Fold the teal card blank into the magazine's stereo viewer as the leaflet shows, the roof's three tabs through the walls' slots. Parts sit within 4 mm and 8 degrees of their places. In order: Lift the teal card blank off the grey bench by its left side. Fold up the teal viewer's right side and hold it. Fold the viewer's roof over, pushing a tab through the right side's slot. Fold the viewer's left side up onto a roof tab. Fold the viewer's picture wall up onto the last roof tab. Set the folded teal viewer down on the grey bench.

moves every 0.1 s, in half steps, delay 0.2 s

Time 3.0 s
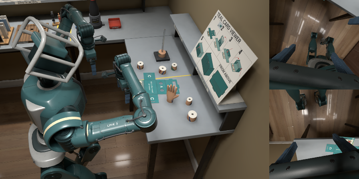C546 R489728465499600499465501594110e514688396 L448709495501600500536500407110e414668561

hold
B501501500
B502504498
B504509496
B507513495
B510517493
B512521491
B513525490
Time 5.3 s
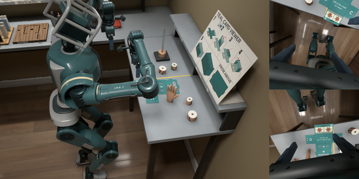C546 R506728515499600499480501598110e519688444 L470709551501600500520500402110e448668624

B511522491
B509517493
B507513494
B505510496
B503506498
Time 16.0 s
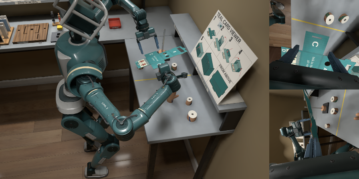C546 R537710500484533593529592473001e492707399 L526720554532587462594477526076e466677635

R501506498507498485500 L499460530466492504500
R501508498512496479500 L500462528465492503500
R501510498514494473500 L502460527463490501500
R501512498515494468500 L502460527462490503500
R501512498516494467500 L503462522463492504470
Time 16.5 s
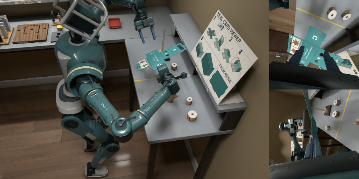C546 R537712500486528595543588481001e490709398 L526710561533574441592488538060e454685644

R502512497519494467500 L504464514465492503500
R502512497519494467500e491514495 L507466501465492503500e476514511
R501512496516494467500 L507468491463492504500
R500512497516494467500 L510470485463490504500
R501512498518494468500 L510470485465490503500
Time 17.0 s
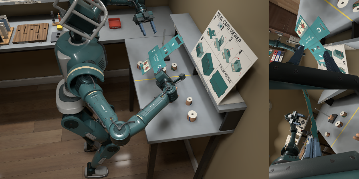C546 R537715499487516598569573497001e488713397 L527700563537552423589505546058e447691648

R501512498518494468500 L510468485463490501500
R500512497516494467500 L508470483463492501500
R498512496516494467500 L510470485465492503500
R500512497516494470500 L510470487466492504500
R500510497513496474500 L507476491472492503500
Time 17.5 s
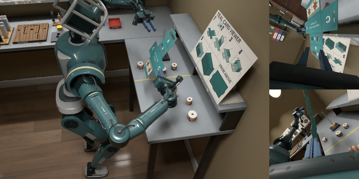C546 R537718498485505599587548511001e487719397 L530692559543525413584524548030e446695649

R500506497509496482500 L505484494480494499500
R501504498506498489500 L502490497488498498500
R500502500
hold
hold
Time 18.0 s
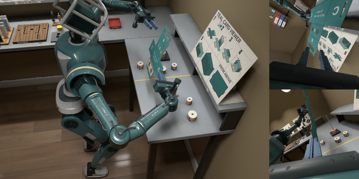C546 R537720498483499598593534517001e487723398 L531688557546511412582532547030e446698649

hold
L506502492497506500490
L514502486496516499500
L523504480492526497500
L529504477488532496500
L531506474488534496500
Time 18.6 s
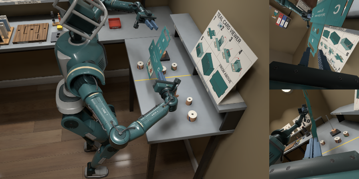C546 R537720498482499598593534517001e487723398 L533688555539509408586532540020e453700647

L530504472488532496500
L522502466492524497500
L514502460494512498500e545502472
L508500461498504499500
L505500471
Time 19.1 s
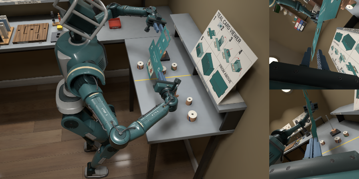C546 R537720498483499598593534517001e487723398 L541690546513499401594532512020e470706639

L501500486500500500500
hold
L500500500
L500502500500500500480
hold
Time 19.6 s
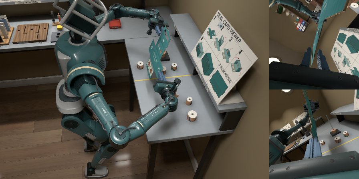C546 R537720498482499598593534517001e487723398 L541690542512499401594532512020e472705637

hold
hold
hold
R500500500499500507500 L498498499501500496500
R500500500499500514500 L496498499501500486500
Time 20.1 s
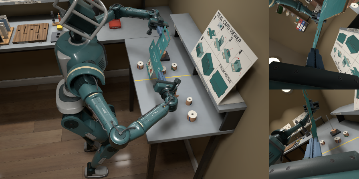C546 R537720498482499598593534517001e487723398 L541690542512499401594532512001e472705637

R500500500496500525500 L490500500502498476500
R502500501495500532500 L486500499503498467500
R502500501494500536500 L483502499504500463500
R500500500494500539500 L481506498504500463500
R500500500494500539500 L481510498504500463500
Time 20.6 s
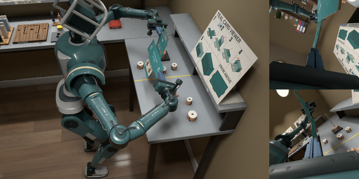C546 R537720498482499598584552516001e488722398 L539690542514499401598512514001e470708638

R500500500494500539500 L480512497504500463500
R500500500496500537500 L480514497506500464500
R502500501496500537500e500490497 L481516495506500464500
R500500500496502537500 L483520496506500464500
R500500500494502539500 L483522496504502463500
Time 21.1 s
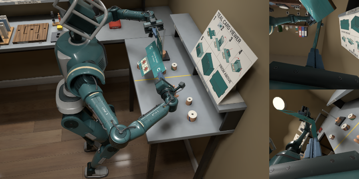C546 R537720498482498598561579513001e488720398 L534692542515499401596477515001e467712640

R500500500496500540500 L491518498504500463500
R500500503497500539500 L504514501506500464500
R500500503496500537500 L513510500507500462500e507508495
R499500502496500537500 L516512500506500461500
R497500500496500537500 L516514500504500463500
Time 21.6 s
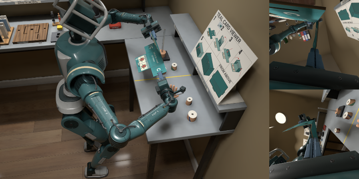C546 R537720498484497599526596507001e487718397 L533697541514499401580442512001e466717640

R497500500496500537500 L516516502504498463500
R497500500496498537500 L516518502506498461500
R499500502496498537500 L517520501507498462500
R500500500496500537500 L516520500506498464500
R500500500494500536500 L513522500506500464500
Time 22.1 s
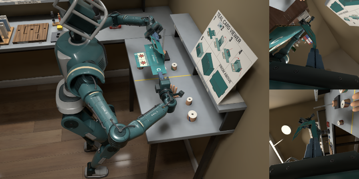C546 R537720498485496599495600503001e487717397 L536701542514499401558419509001e468722637

R500498500489496533500 L511518499511500467500
R502498501486492524500 L510512497514498476500
R506500505478486511500 L506502492520500488500
R511500506473482499500e538474523 L504494488525500497500e515452504
R511498509469480493500 L502490484529500502500
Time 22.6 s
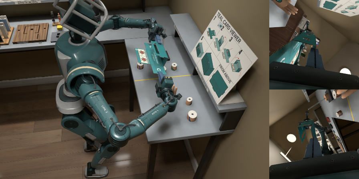C546 R537720498481504598468594489001e489714398 L539705541515507401533406498001e471723635

R508498512469478491500 L502490484529498505500
R507498513469478491500 L502492484529498505500
R508498516470480489500 L502492484527498504500
R506498518469480488500 L501492483527500504500
R505498519470480486500 L502494481527500504500
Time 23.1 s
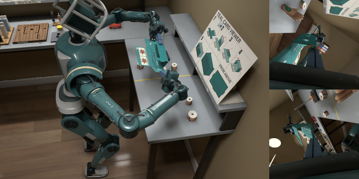C546 R540720500464533587480589458001e501707407 L540703537515533407537411474001e476708634

R504498521470480486500 L502496481527500504500
R504498521473482486500 L502496484526498503500
R501498518479486488500 L501496486519498502500
R500498513486492492500 L500498490512500502500
R499500507 L501500496506500499500
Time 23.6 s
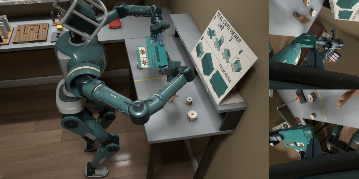C546 R541719505457557570498577436001e510699418 L541702534513554417540420454001e482697628

R500500503498498499500
R499500502 L501500498
hold
hold
hold
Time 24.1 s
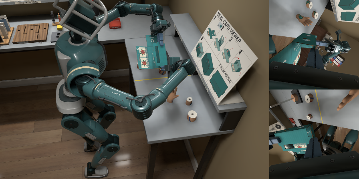C546 R541719506457562566502574433001e511697420 L541702533513558419540423451001e483696627

R499498502499500502500 L498500499
R499498504496498499500 L497500498500502497500
R499498504494498498500 L498500499
R499496504494498498500
R499494504490496497500
R499492507485496496500
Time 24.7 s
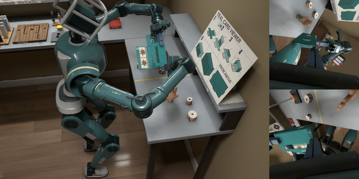C546 R541719507457564563504572430001e512696421 L540702533513558419539422450001e483695627

R500494510482494493500
R497492510482494493500
R497492510482494493500
R498494509484496495500
hold
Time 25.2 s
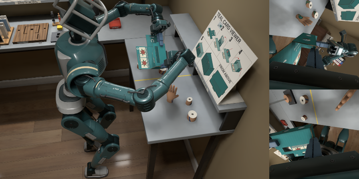C546 R540717508458575551511560421001e514690428 L540702533513558419539422451001e483696627

R499498504
hold
hold
R499500502506500502500 L501502496500500500513
R500502497512502504500 L498500499
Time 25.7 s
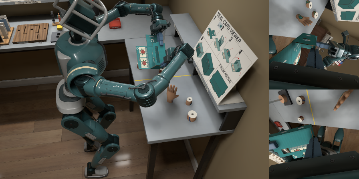C546 R541717509459579546513555417001e515688429 L540701533513558419539422451001e483696627

L497488513
L496474537e481488518
R499500502 L495456565e473484524
L491446582499498502486e468484528
L487452587e464490530
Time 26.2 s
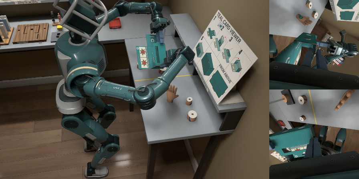C546 R540717509458576550512559420001e514690427 L540698538513558419539422451014e479694630

L484470584e465496528
L477512577e457514535
L475552564
L476576543
L485574516
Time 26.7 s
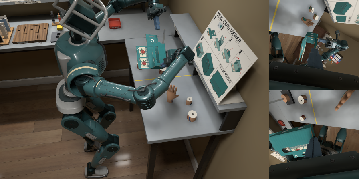C546 R540717509458576550512559420001e514690427 L535693560513557419540422451000e468696639

L501546480502500501500
L516512451
L527482437
L534468435e555472460
L534470435
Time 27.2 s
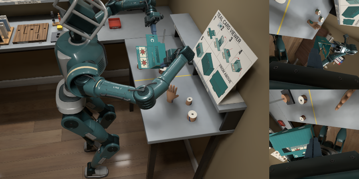C546 R540717509458576550512559420001e514690427 L535704557513558419541423451000e470699638

L527484437
L520496449
L514502463
L508506473
L505508481
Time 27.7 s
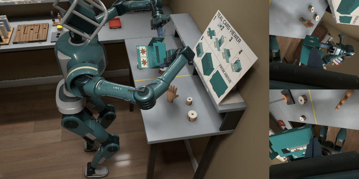C546 R541717509458576550512559420001e514690427 L542699542513558420541423451000e480695630

L503508487
L500506490
hold
L499502494
hold
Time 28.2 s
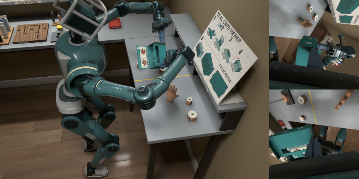C546 R541717508458576550511559420001e514690427 L543701538513558420541423451000e482695628

hold
L487492507502500501500
L468484518504500501500
L438488520507496498500
L415498514509492495500e441486548
L401510508509488492500e429482551
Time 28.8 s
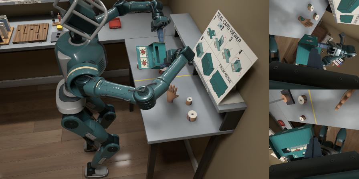C546 R540717509458576550512559420001e514690427 L539699540513560421541424449000e478694632

L398516503507488491500
L399522499507488491500
L405524491508488493500
L430534470505492497500
L461540446502496497500
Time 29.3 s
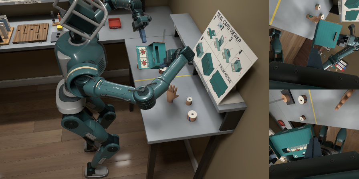C546 R540717509458576550512559420001e514690427 L512702541527564428540424449000e460691643

L494526434501498498500
L520500434
L542474447e557468454
L557460464
L566462476
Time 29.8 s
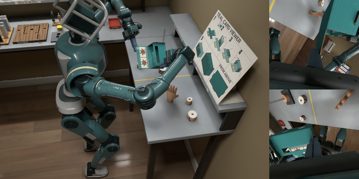C546 R541717508458576549512559420001e514690427 L508707527530565430541425448000e471686635

L562476486
L552488493
L538496500
L527498504
L521500506
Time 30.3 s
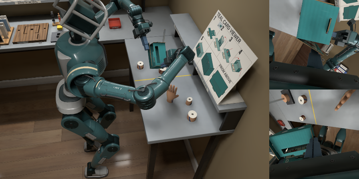C546 R541717508458576550512559420001e514690427 L522700522530565430541425448000e479684629

L516502505
L512502504
L506502502500500500500
L504500501
hold
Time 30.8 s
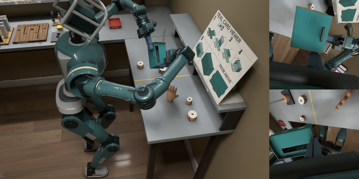C546 R541717509458576550511559420001e514690427 L526700523530565430541425448000e479685628

hold
L494494508
L485486516
R498508503497500498500 L475480531
R496520505492504494500 L470482550e457500538
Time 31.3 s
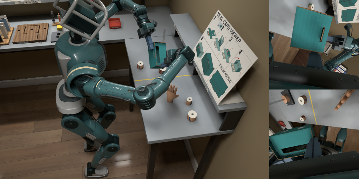C546 R541717509458576550511559420001e514690427 L526699524530564430541425448000e478685629

R492536507483508489500 L473486573e443512549
R490550510476510486500 L477494587e436522551
R488558511471512482500 L484500587e438528545
R488562511469514481500 L488500580e442524538
R487562510469514481500 L491500559
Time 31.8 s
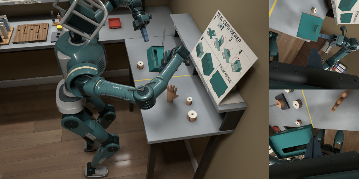C546 R538726510467585541511546412001e514688428 L519696541531564430541425449000e463689641

R486560512469514481500 L494500539
R486560512469514481500 L498502519
R487560510471512482500e510478539
R485562509472512483500
R487562507475512483500
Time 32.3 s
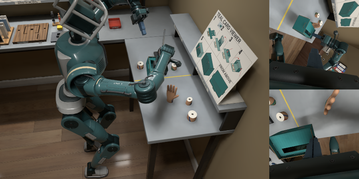C546 R534744513490598514504515401001e516684435 L518696553530564430541425449000e457692645

R489564507482508488500
R495562503488506493500
R499554502
R500540500498500499500
R500524500
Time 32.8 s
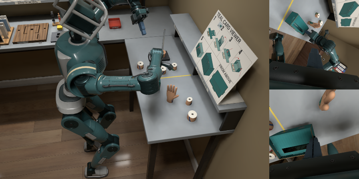C546 R532759515500600500498500400001e519685444 L518696553530565430541425448000e457692645

R500514500
hold
hold
hold
R500500500
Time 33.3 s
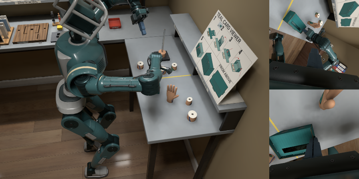C546 R532764515500600500498500400001e520687444 L518696553530565430541425448000e457691645

R500504500
R500506500
R500500500
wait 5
R500500500500500500521
hold
hold
hold
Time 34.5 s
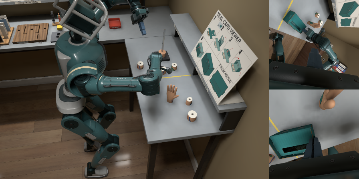C546 R532764515500600500498500400012e520687444 L518696553530565430541425448000e457692645

hold
hold
R500498500500500500538 L500500500500500500540
R498484499 L500500500500500500540
R498466499 L500500500500500500540
R495440491 L500500500500500500540
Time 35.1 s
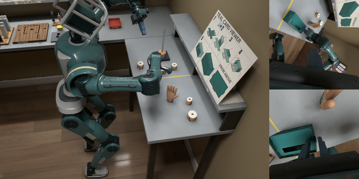C546 R532763515500600500498500400033e519687444 L518696553530565430541425448008e457692645

R491416483 L500500500500500500534
R487406472
R483412466
R485434470
R491458480
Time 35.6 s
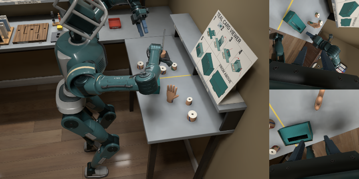C546 R529742509500600500498500400060e514678436 L518696553530565430541425448051e457692645

R495480491
hold
hold
hold
hold
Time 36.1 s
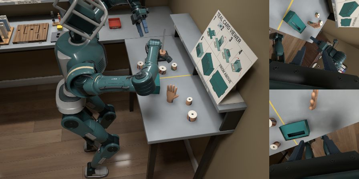C546 R528736506500600500498500400060e513676434 L518696553530565430541425448051e457692645

hold
hold
hold
hold
hold
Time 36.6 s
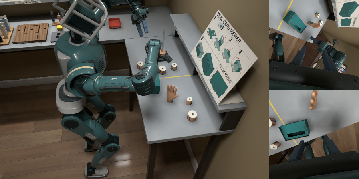C546 R528736506500600500498500400060e513676434 L518696553530565430541425448051e457691645

hold
hold
hold
hold
hold
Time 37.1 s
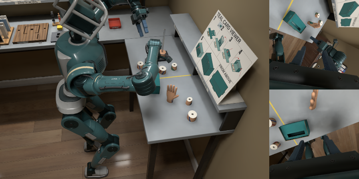C546 R528736506500600500498500400060e513676434 L518696553530565430541425448051e457691645

done
